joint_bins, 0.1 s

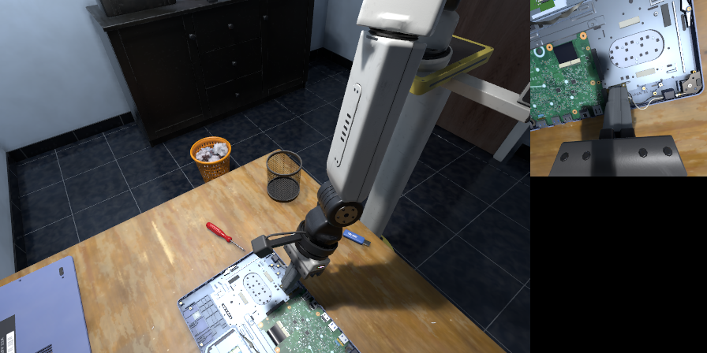R joints -24 63 103 50 -15 160, 567 165 37, 45 -2 -89, -12 -99 -4, 0. Camera 722 338 551, -38 -58 -72, -83 56 -2

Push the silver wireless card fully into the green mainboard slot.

128 129 127 126 128 125 2
